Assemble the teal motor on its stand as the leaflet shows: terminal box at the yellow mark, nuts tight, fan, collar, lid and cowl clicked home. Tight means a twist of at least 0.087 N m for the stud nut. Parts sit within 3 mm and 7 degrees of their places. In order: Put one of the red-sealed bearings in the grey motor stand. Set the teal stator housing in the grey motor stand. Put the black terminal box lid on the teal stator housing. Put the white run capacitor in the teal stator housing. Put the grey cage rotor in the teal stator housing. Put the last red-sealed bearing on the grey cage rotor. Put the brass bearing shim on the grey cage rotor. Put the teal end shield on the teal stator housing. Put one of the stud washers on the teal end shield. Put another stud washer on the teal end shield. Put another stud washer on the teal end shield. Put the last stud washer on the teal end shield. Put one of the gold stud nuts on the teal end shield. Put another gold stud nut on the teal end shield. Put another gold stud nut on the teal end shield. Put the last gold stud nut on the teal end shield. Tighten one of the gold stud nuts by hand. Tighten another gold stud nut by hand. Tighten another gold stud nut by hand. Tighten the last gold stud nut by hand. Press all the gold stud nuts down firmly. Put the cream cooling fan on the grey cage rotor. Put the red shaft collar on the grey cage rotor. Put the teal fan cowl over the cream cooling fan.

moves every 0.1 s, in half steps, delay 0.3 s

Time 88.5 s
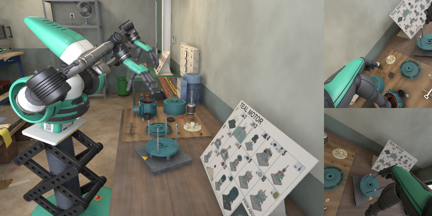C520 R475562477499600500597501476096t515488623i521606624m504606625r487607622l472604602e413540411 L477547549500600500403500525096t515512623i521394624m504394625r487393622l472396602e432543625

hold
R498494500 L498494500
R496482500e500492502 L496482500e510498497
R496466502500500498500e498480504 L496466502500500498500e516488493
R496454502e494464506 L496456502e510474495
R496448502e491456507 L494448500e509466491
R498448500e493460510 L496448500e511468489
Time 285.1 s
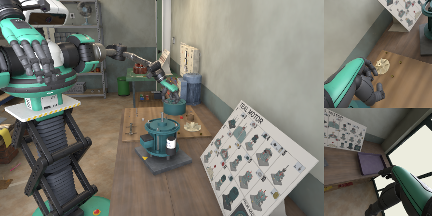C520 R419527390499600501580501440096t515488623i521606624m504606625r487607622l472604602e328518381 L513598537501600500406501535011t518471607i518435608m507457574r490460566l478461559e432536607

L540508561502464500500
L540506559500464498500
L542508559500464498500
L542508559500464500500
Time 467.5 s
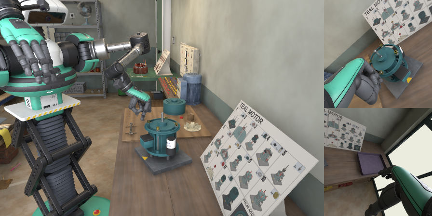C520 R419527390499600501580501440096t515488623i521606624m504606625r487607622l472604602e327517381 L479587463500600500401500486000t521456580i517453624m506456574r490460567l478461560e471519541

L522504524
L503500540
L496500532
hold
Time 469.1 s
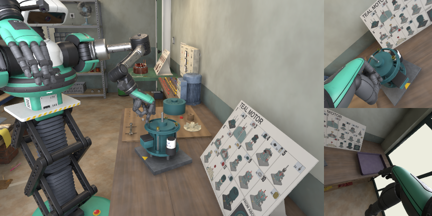C520 R419528388499600501580501440096t515488623i521606624m504606625r487607622l472604602e327517381 L483588460501600498401500488000t521456580i518450625m506456574r490460567l478461560e472520541

L486496497i500501500
L482502493
L487496487
L493492487
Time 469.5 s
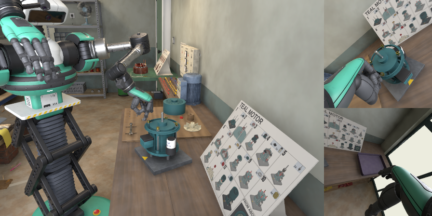C520 R419527391499600500580501440096t515488623i521606624m504606625r487607622l472604602e327516381 L480588464500600499401500486000t521456580i517451625m506456574r490460567l478461560e471519542

L502494500
L509496515
L507498513
hold
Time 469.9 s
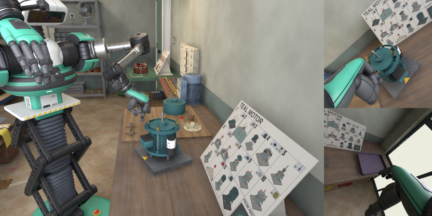C520 R419527389499600501580501440096t515488623i521606624m504606625r487607622l472604602e327516381 L478587461500600500401500487000t521456580i517453624m506456574r490460567l478461560e471519539

hold
hold
hold
L502500494500510500500
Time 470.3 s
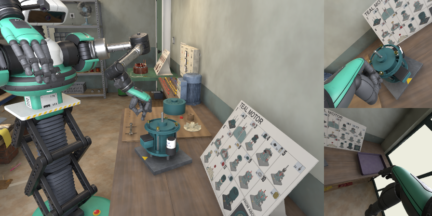C520 R419527390499600500580501440096t515488623i521606624m504606625r487607622l472604602e327516381 L479587463500600500401500486000t521456580i517453624m506456574r490460567l478461560e471519541

L505502484500520500500
L505504480500522500500
L505504480500522500500
L511504487500524500500
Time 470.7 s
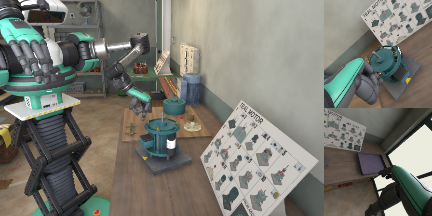C520 R419527390499600501580501440096t515488623i521606624m504606625r487607622l472604602e327516381 L479587462500600500400500492000t521456580i517453624m506456574r490460567l478461560e471519541

L516504495498524500500
L518502499498524500500
L518502503500522500500
L515502521500512500500e498494534
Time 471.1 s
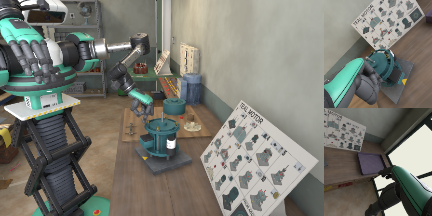C520 R419527389499600501580501440096t515488623i521606624m504606625r487607622l472604602e327516381 L481588458500600500400500509000t521456580i517453624m506456574r490460567l478461560e471520542

L512500537
L506500530
hold
Li499498501
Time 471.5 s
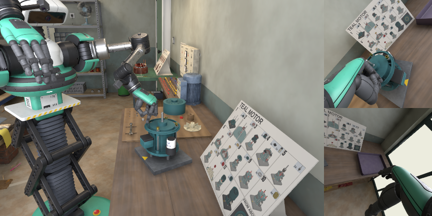C520 R419528389499600501580501440096t515488623i521606624m504606625r487607622l472604602e327517381 L485589460500600499402500522000t521456580i518453624m506456574r490460567l478461560e471519548

hold
L502500526
L500500526
L500502528
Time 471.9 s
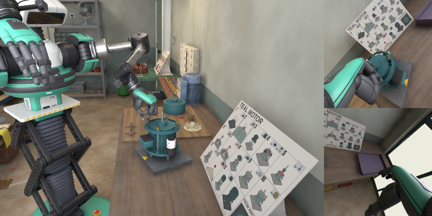C520 R419528388499600501580501440096t515488623i521606624m504606625r487607622l472604602e327517381 L484589460500600499403500523000t521456580i518452625m506456574r490460567l478461560e471520551

L498502528
L498502528i498501499
L498502528i498503499
L498502530i498505498
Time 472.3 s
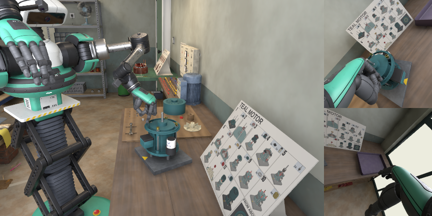C520 R419528388499600501580501440096t515488623i521606624m504606625r487607622l472604602e327517381 L483588461500600498403500523000t521456580i518448626m506456574r490460567l478461560e471520551

L496502530i498506498
L496502530
L494502532i498509497
L488502533i498511497
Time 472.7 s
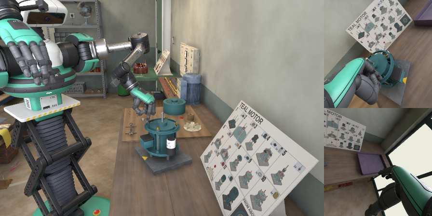C520 R419528388499600501580501440096t515488623i521606624m504606625r487607622l472604602e327517381 L482588461500600498403501523000t521456580i518444627m506456574r490460567l478461560e471520551

L486500531i499511497
L486492505500498500500i500504499
L489494489i500501500
L501496492i500498501
